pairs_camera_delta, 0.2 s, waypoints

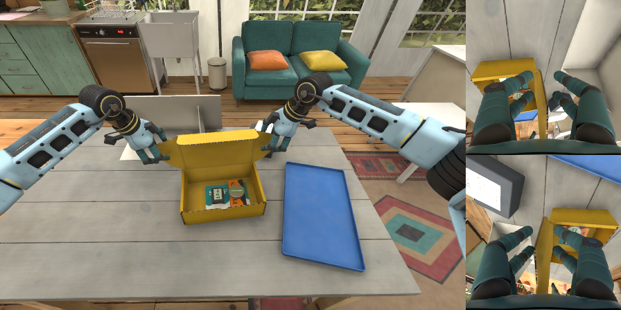R 112 -41 646, -34 50 80, 7 86 -51, 30, tips 19 -23 131, 19 23 131, -19 23 131, -19 -23 131. L -219 -9 620, 26 46 85, -17 -84 51, 30, tips 19 23 131, 19 -23 131, -19 -23 131, -19 23 131. Base. Head -6 46. Camera 1394, 1 -70 -71

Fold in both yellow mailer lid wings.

R: position x=+0 y=+0 z=+0 grip=+1 thumb thumb_x=+0 thumb_y=+0 thumb_z=+0 index index_x=+0 index_y=+0 index_z=+0 middle middle_x=+0 middle_y=+0 middle_z=+0 ring ring_x=+0 ring_y=+0 ring_z=+0 | L: position x=+20 y=-6 z=-3 rotation rx=+0.0 ry=-0.3 rz=-1.0 grip=+1 thumb thumb_x=+0 thumb_y=+1 thumb_z=+0 index index_x=+0 index_y=-1 index_z=+0 middle middle_x=+0 middle_y=+0 middle_z=+0 ring ring_x=+0 ring_y=+1 ring_z=+0 | base forward=+0 left=+0 turn_left=+0.0
